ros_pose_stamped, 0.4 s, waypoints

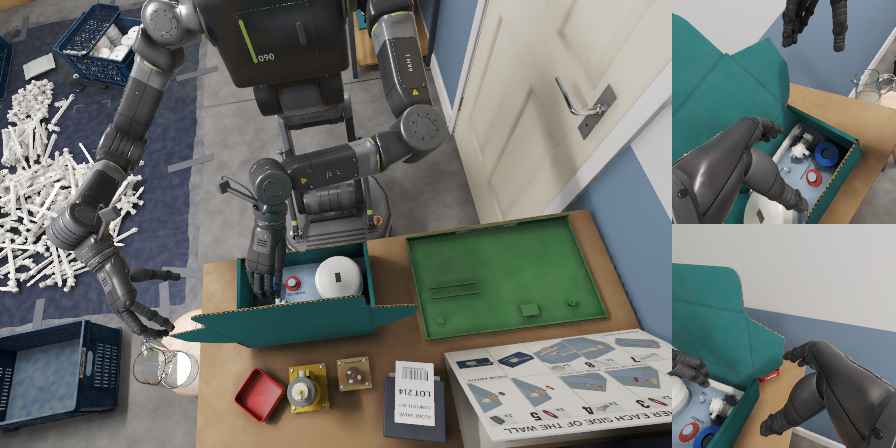R 569 -284 1060, 15 59 -79, 98 3 20, 96, tips 15 -10 123, 21 101 126, 4 106 125, -13 105 122, -28 103 103. L 503 -93 1002, 0 0 -100, -92 40 0, 96, tips 15 12 123, 21 -105 124, 4 -106 125, -13 -106 122, -28 -105 102. Base. Camera 790 110 1776, -43 -6 -90, 10 99 -11
right_pose: {position: {x: 0.5694, y: -0.2836, z: 1.0602}, orientation: {x: -0.637, y: -0.701, z: -0.283, w: 0.151}}
right_gripper: {position: 0.0960}
right_thumb: {thumb_x: 0.0150, thumb_y: -0.0104, thumb_z: 0.1233}
right_index: {index_x: 0.0213, index_y: 0.1008, index_z: 0.1258}
right_middle: {middle_x: 0.0040, middle_y: 0.1060, middle_z: 0.1249}
right_ring: {ring_x: -0.0126, ring_y: 0.1052, ring_z: 0.1220}
right_little: {little_x: -0.0277, little_y: 0.1030, little_z: 0.1030}
left_pose: {position: {x: 0.5030, y: -0.0929, z: 1.0021}, orientation: {x: -0.549, y: 0.836, z: 0.001, w: 0.002}}
left_gripper: {position: 0.0960}
left_thumb: {thumb_x: 0.0149, thumb_y: 0.0119, thumb_z: 0.1231}
left_index: {index_x: 0.0206, index_y: -0.1053, index_z: 0.1240}
left_middle: {middle_x: 0.0041, middle_y: -0.1063, middle_z: 0.1252}
left_ring: {ring_x: -0.0127, ring_y: -0.1064, ring_z: 0.1221}
left_little: {little_x: -0.0282, little_y: -0.1046, little_z: 0.1021}
base: {forward: 0.0000, left: 0.0000, turn_left: 0.000}

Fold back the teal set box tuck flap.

right_pose: {position: {x: 0.5731, y: -0.2889, z: 1.0628}, orientation: {x: -0.658, y: -0.676, z: -0.295, w: 0.156}}
right_gripper: {position: 0.0819}
right_thumb: {thumb_x: 0.0149, thumb_y: 0.0030, thumb_z: 0.1244}
right_index: {index_x: 0.0213, index_y: 0.0945, index_z: 0.1252}
right_middle: {middle_x: 0.0040, middle_y: 0.0956, middle_z: 0.1254}
right_ring: {ring_x: -0.0127, ring_y: 0.0975, ring_z: 0.1220}
right_little: {little_x: -0.0281, little_y: 0.0978, little_z: 0.1058}
left_pose: {position: {x: 0.5062, y: -0.0826, z: 1.0237}, orientation: {x: -0.561, y: 0.827, z: -0.025, w: 0.026}}
left_gripper: {position: 0.0827}
left_thumb: {thumb_x: 0.0149, thumb_y: -0.0016, thumb_z: 0.1242}
left_index: {index_x: 0.0205, index_y: -0.0916, index_z: 0.1251}
left_middle: {middle_x: 0.0041, middle_y: -0.0968, middle_z: 0.1252}
left_ring: {ring_x: -0.0127, ring_y: -0.0978, ring_z: 0.1216}
left_little: {little_x: -0.0282, little_y: -0.0979, little_z: 0.1057}
base: {forward: 0.0000, left: 0.0001, turn_left: 0.000}
